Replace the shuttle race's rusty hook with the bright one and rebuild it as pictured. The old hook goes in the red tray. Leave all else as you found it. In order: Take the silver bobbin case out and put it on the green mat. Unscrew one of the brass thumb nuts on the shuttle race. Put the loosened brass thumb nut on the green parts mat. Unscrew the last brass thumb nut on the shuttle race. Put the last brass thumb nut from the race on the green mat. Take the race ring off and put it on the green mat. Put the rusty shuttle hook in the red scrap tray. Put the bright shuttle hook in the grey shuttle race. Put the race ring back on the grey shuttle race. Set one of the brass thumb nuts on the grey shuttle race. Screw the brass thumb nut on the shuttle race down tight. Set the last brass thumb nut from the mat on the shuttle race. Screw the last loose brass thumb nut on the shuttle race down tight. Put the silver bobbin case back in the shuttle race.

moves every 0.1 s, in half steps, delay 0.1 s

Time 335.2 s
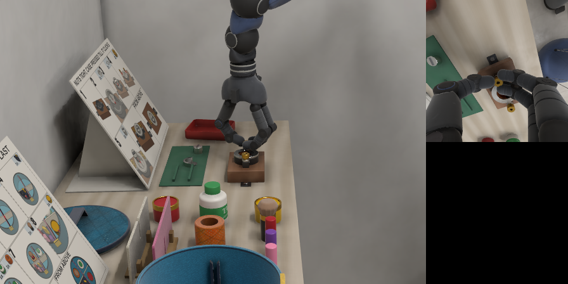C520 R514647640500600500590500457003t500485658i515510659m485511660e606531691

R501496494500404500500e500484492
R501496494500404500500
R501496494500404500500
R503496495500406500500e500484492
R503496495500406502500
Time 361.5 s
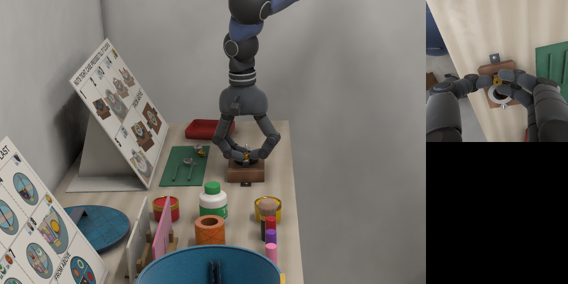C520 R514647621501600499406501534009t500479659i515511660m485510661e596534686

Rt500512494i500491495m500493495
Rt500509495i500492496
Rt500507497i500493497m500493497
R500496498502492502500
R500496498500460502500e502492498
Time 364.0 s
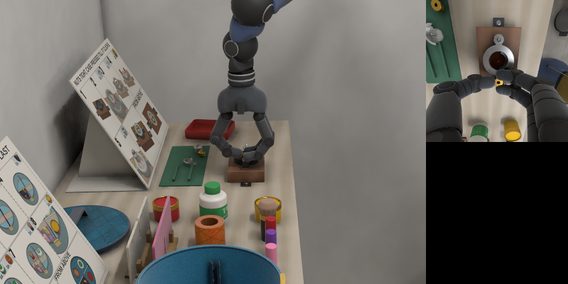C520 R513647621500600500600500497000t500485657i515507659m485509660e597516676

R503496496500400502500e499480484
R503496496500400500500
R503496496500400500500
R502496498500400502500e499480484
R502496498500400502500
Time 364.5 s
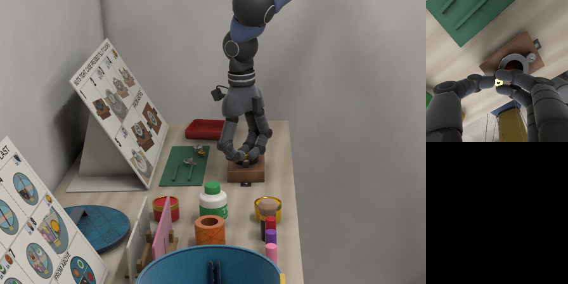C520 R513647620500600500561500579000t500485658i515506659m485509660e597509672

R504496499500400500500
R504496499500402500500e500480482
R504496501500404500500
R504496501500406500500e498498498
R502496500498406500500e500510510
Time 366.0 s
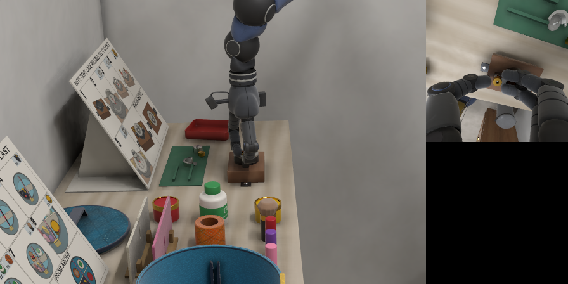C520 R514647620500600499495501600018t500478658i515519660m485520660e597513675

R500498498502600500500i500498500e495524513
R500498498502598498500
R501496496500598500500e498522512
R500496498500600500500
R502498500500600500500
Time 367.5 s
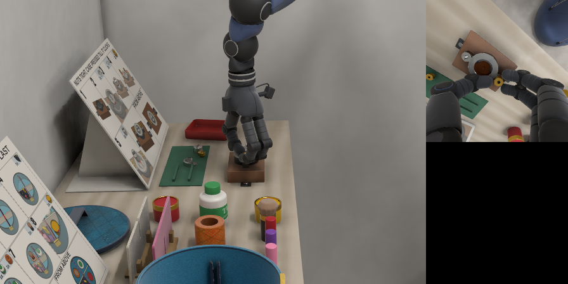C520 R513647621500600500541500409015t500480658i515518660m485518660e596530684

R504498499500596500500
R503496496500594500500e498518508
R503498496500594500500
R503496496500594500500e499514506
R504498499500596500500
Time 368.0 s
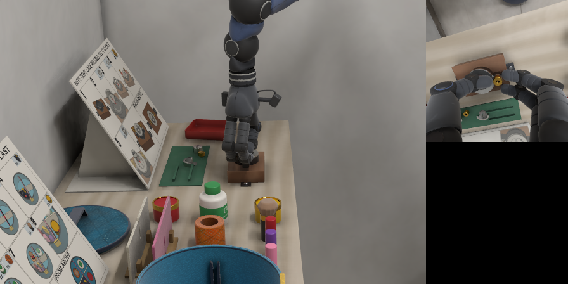C520 R514647621500600500455500411015t500480658i515518660m485518660e596534686

R503496496500596500500
R503498496500594500500e497518505
R503498496500594500500
R501496494500594500500t500504500i500495500m500495500
R501498496500594500500e495518503
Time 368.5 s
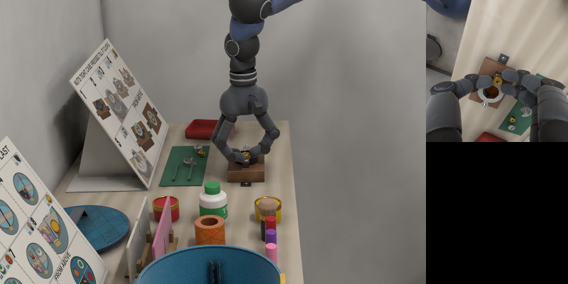C520 R514647621500600500402500479015t500480658i515518660m485518660e596538688

R501498496502592500500t500504500i500495500m500495500
R501496496500564500500t500498500i500495500m500495500
R500498498500526500500t500498500i500495500m500495500
Ri500501500m500495500
Rt500502499i500499499m500499499
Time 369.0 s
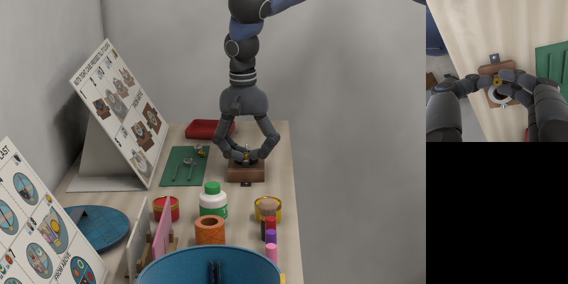C520 R514647621500600500406500534007t500481659i515511660m485510660e595541689

R503496496500496500500t500507497i500496498m500497498
R502496498500468500500t500509496i500494497m500495497e500494498
R502496498500430500500t500506498i500495498m500496498
R502496500500410500500t500506498i500495498m500495498e501488496
R502496500500404500500t500506497
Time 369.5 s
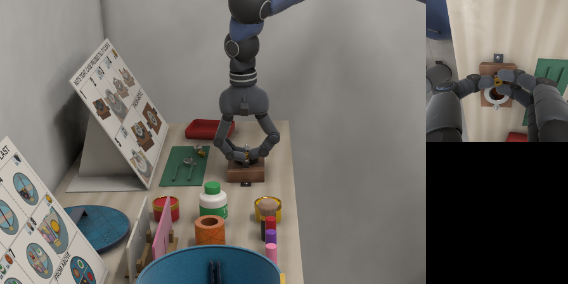C520 R514647621500600500400500500003t500484658i515510659m485509660e595539688

R500496500500404500500t500507497i500494498m500494497e501490496
R500496500500404500500
R500496500500404500500e501486494
R500498500500404500500
R498496500500406500500t500506497
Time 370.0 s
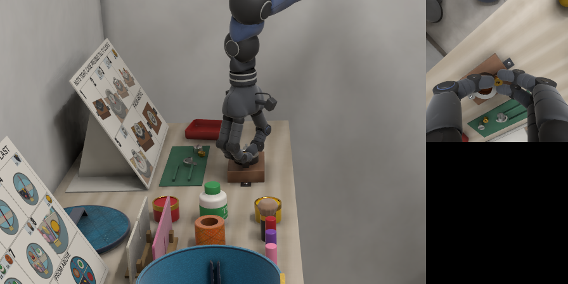C520 R514647621500600500438500422003t500484658i515510660m485509660e596535687

R498496500500406500500e499488494
R498496500500404500500
R498496500500404500500e499486494
R498498500500404500500m500495498
R498496498500404500500e499488494
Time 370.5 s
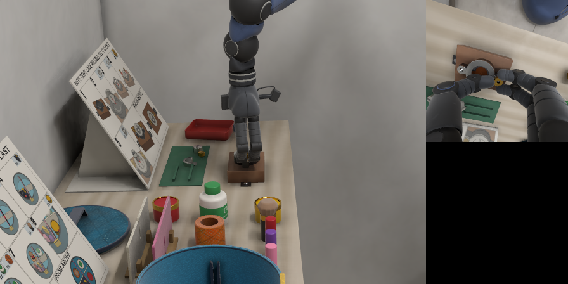C520 R514647621500600500522500402003t500484658i515510660m485509660e596531685

R498496498500404500500
R498498498500406500500e500486492
R498496498500406500500
R501496496500404500500e500484492
R501498496500404500500
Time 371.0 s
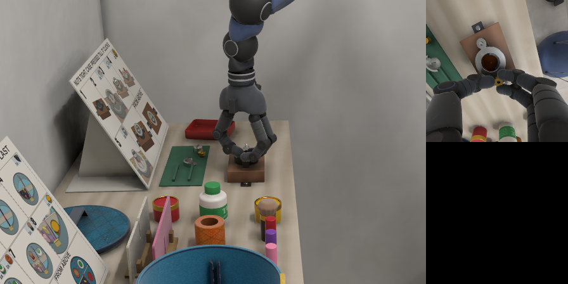C520 R513647621500600500590500456002t500485658i515509660m485510660e596527683

R501496496500404500500e502484492
R501496496500404500500
R501496496500404500500e502484492
R503498496500404500500
R503496496500404500500e502484492
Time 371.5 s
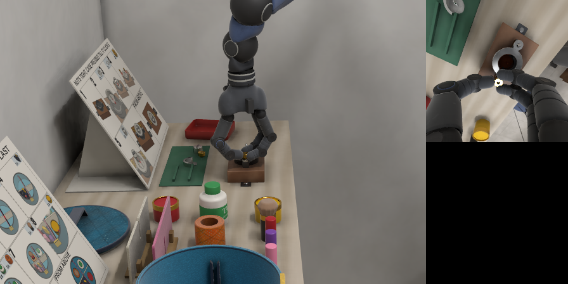C520 R513647620500600500590500543002t500485658i515509660m485510660e596522680

R502496498498406500500
R503496496498406500500e500484490
R502496498500404502500
R502496498500404502500e502480488
R504498499500404500500
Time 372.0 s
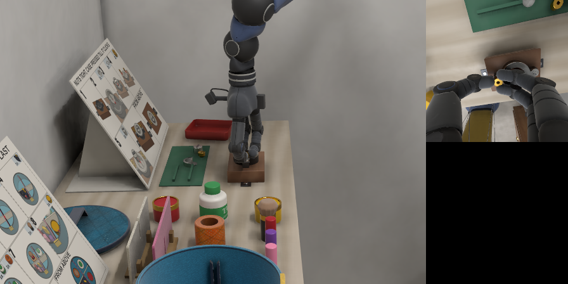C520 R513647620500600500523500597002t500484659i515508660m485509660e597517677

R504496499500404500500
R502496498500404500500e501482488
R502496500500402500500t500505497i500497498m500495497
R502496500500430500500t500502499i500499499m500498499
Rt500499500i500501500m500501500e500510508
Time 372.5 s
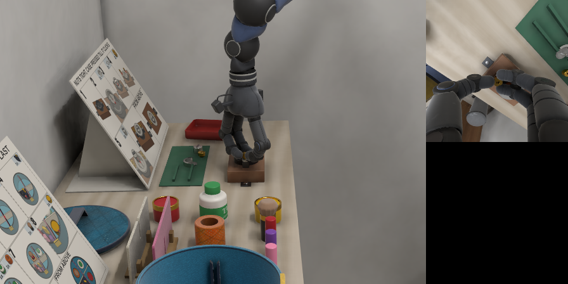C520 R514647620500600500439500579002t500484659i515508660m485509660e597511673

R502498498500500500500t500499500i500502500m500502500e500524518
R502498498500508500500t500497500i500503500m500503500e498530520
R500498498500534500500t500496500i500504500m500504500e496542528
R500498498500572500500t500495500i500509500m500508500
R500498498500594500500t500498500i500509500m500508500
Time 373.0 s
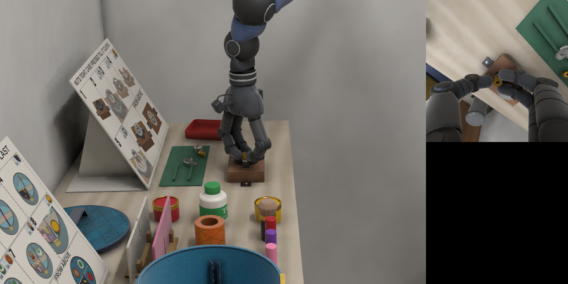C520 R514647620500600500450500586011t500480659i515512660m485513660e597516677

R499496496500598500500t500501500i500505500m500505500
R499496496500598500500i500501500m500501500e498522512
R500498498500600500500t500502500
R500498498502600500500
R500498498502600500500e496522509
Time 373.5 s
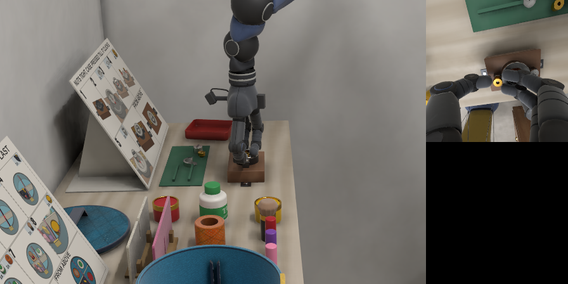C520 R513647620500600499539501592016t500480659i515519660m485519660e597522681

R500498498500598500500
R500496498500598500500e498520510
R500496500500600500500
R500496500502598500500
R502498500500596500500e496520507
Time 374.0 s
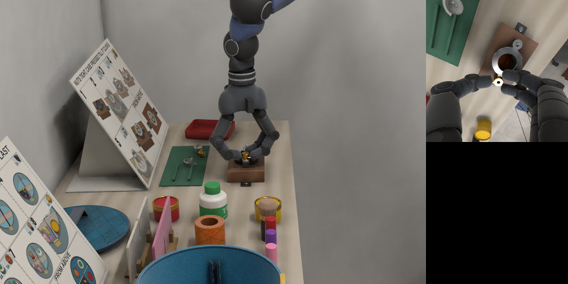C520 R513646621499600500597501524016t500480659i515518660m485519660e596528684

R500498498500594500500
R502498498500594500500
R502498500500596500500e497518505
R502496500502596500500
R502496498502594500500
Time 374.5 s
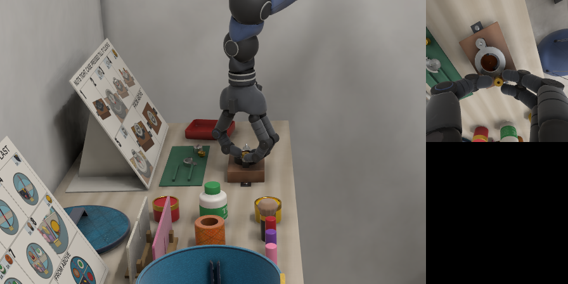C520 R513647621499600500579500439016t500480659i515518660m485518660e596532686

R502498498500594500500e498520508
R504498501500596500500
R504496499500596500500e499516506
R503496496500594500500
R503498496500594500500
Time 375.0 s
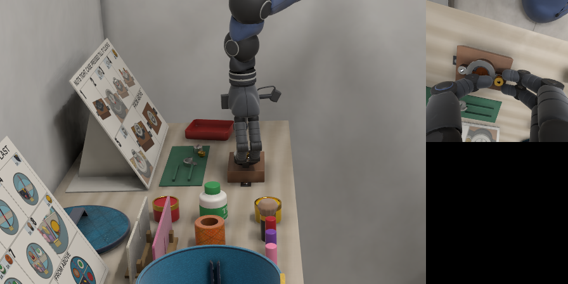C520 R513647621500600500502500400016t500480659i515518660m485518660e596536687

R503498496500594500500e499516506
R503498496500594500500
R503496496500594500500
R503498496500596500500e499516506
R502498498500594500500
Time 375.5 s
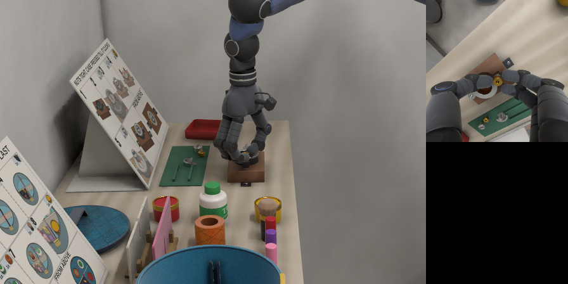C520 R514647621500600500424500435016t500480659i515518660m485518660e595540689

R503496496500592500500e500494498
R503496496500592500500t500505500i500495500m500495500e503482495
R501496494500592500500
R501498496500590500500t500500499i500495500m500495500e499512504
R500498498500560500500t500498499i500495500m500495500
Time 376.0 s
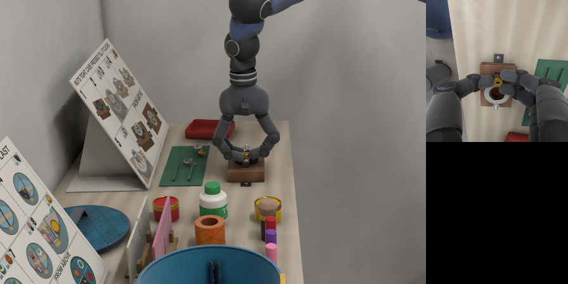C520 R514647621500600500401500516009t500483659i515514660m485515660e596539688

Ri500495500m500495500
Ri500495500m500495500
Rt500501500i500500499m500499499
R502496498500496500500t500504499i500499499m500498498
R502496498500464500500t500506497i500497497m500497497
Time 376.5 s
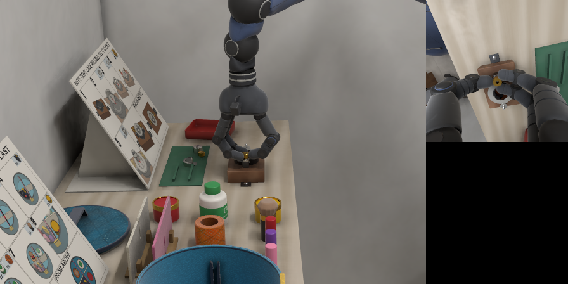C520 R514647621500600499406501533007t500481659i515511660m485511661e595540689

R502496498500428500500t500506497i500496498m500496497e500494498
R502496498500408500500t500506497i500494498m500495498
R502496500500404500500e503486496
R500496500500404500500
R500496500500404500500
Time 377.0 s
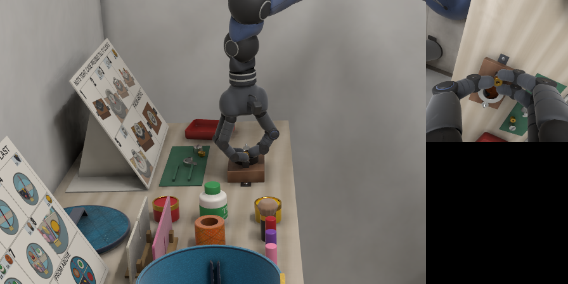C520 R514647621501600500407501463004t500484658i515510660m485510660e596537688

R500496500500404500500i500495497e501488496
R500496500500404500500
R500496500500404502500e501486494
R500496500500406502500
R500496500500406500500
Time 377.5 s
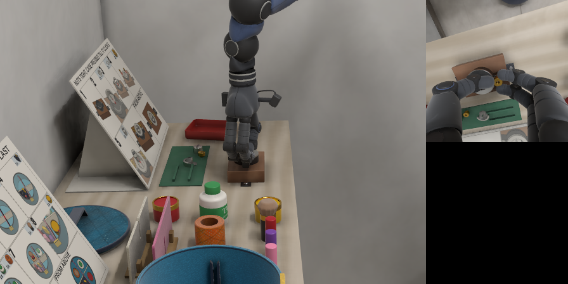C520 R514647621500600500471500404003t500484658i515510660m485510660e596533686

R498496500500404500500e498488491
R498496500500404500500
R498496498500404500500e502482492
R498496498500404500500
R498496498500404500500
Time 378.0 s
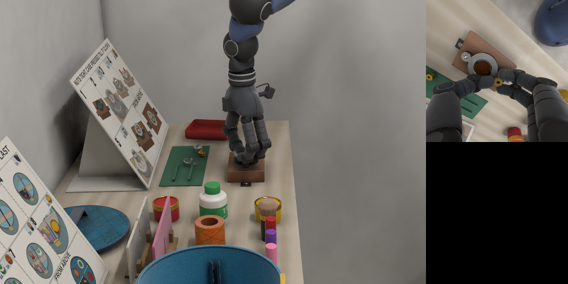C520 R513647621500600500557500418003t500484658i515510660m485510660e596529684

R500496498500406500500e501488494
R500496498500406502500
R498496498500404502500e502484492
R500496498500404500500
R501496496500404500500e498484489
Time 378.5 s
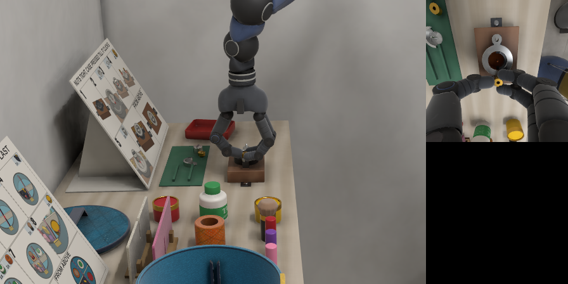C520 R513647621500600500600500493003t500484658i515510660m485510660e596524682

R501496496500404500500
R501496496500404500500e500484490
R501496496500404500500
R503496496500404500500e500482490
R502496498498406500500
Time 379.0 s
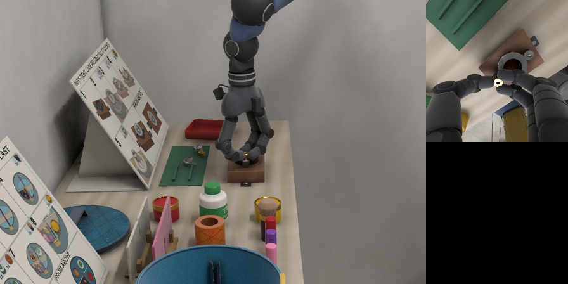C520 R513647620500600500568500573003t500484658i515510660m485510660e596519679

R502496498500406500500e501482488
R503496496500404500500
R503496496500404500500e501480488
R502496498498404500500
R502496498498402500500e501480486
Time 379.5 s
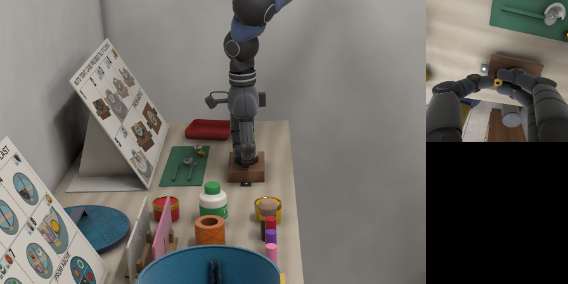C520 R514647620500600500485500599003t500484658i515509659m485509660e597513675

R502496498500404500500t500504498i500496498m500496498
R502494498500436502500t500502499i500499499m500499499
R502496498t500499500i500501500m500501500e500514510
R502496498500500500500t500498500i500502500m500502500e497520514
R502498498500508500500t500497500i500503500m500503500
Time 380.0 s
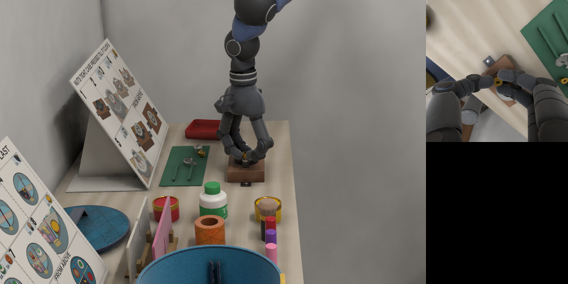C520 R514647620500600499435500576005t500483658i515511660m485510660e597510673

R500496498500536500500t500496500i500504500m500504500
R500496498500574500500t500496500i500507500m500508500
R500498498502596500500t500499500i500506500m500506500e495524513
R500500498502600500500t500502500i500504500
R499496496500598500500i500501500m500501500
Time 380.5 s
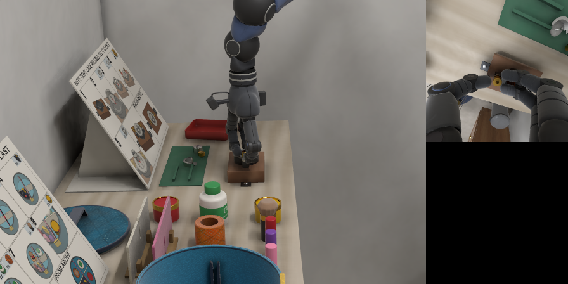C520 R514647620500600500486500599017t500478658i515518660m485518660e597514676

R498496498500598500500e497526516
R500498498500600500500
R500498498500600500500e496524511
R500498500500600500500
R500496498500598500500
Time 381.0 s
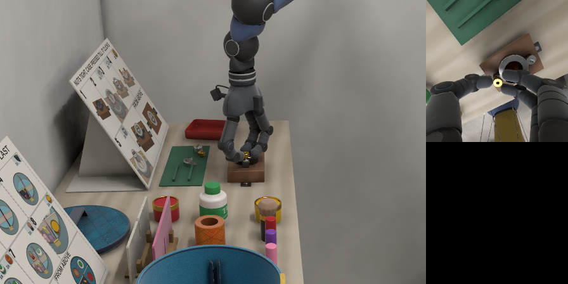C520 R513647621500600499571501570015t500481658i515518660m485518660e597520680

R502498500502598498500e494522509
R500498498502600500500
R500498498500600500500e496520509
R502496500500598500500
R502496500500596500500
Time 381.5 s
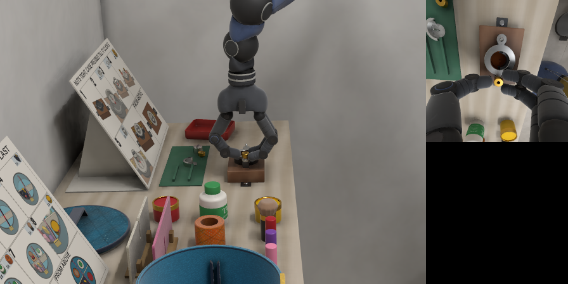C520 R513647621500600500599500485015t500481658i515518660m485518660e596525682

R502498498500594500500e496522507
R502498498502594500500
R502496498502594500500e497516505
R502496498500596500500
R502498498500596500500
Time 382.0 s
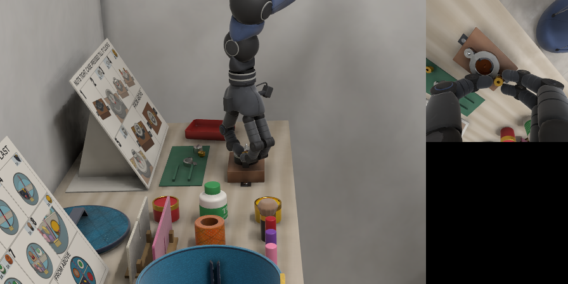C520 R513646621499600501550501414015t500481658i515518660m485518660e596530685

R504498499500594500500e497518505
R502498498500594500500
R503496496500594500500
R504498499500596500500e498520508
R502498498500596500500
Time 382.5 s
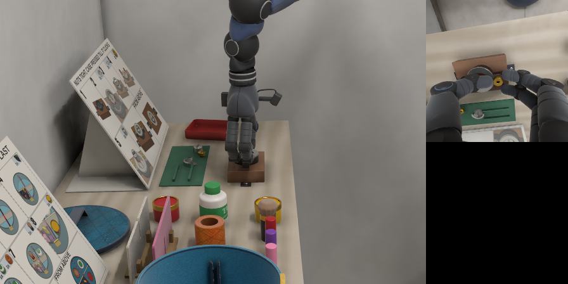C520 R514647621500600500464500407015t500481658i515518660m485518660e596535687

R503496496500594500500e497514504
R503496496500594500500
R503496495500594500500
R503498495500594500500e499516506
R501498496500596500500t500505500i500495500m500495500
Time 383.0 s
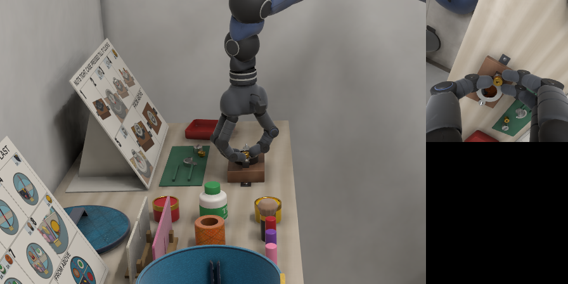C520 R514647621500600500405500469015t500481658i515518660m485518660e596538688

R501496496500596500500e497514504
R503498496500582500500t500499500i500495500m500495500
R500498498500546500500t500498500i500495500m500495500
R500498498500516500500i500495500m500495500
Ri500501500m500495500
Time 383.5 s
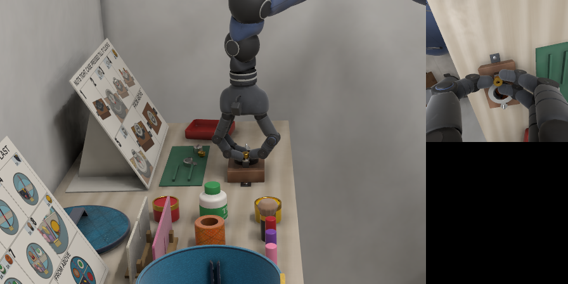C520 R514647621500600499406501534008t500481659i515512660m485512660e596541689

Rt500502500i500500499m500499500
R502496498500486500500t500504498i500498499m500498498
R502496498500452500500t500505497i500496498m500497497
R500496498500420500500e499490496
R500496498500406500500t500504498i500496498
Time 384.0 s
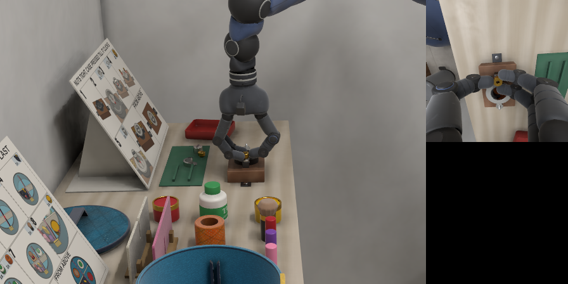C520 R514647621501600499401501511005t500483658i515511659m485510660e596541689

R502496500500404500500e501486494
R502496500500404500500t500505498m500497499
R500496500500404500500t500505498i500495499m500496499
R500496500500404500500i500495498e501488496
R500496500500404500500t500505498i500494498m500495498
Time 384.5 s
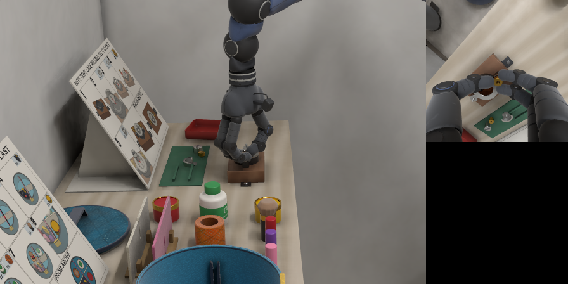C520 R514647621501600500430500429004t500484658i515510660m485510660e596537688

R500496500500404500500t500506497e501488496
R500496500500406502500
R500496498500406502500e503488496
R500496498500404500500
R498496498500404500500t500505498i500493497e498486491
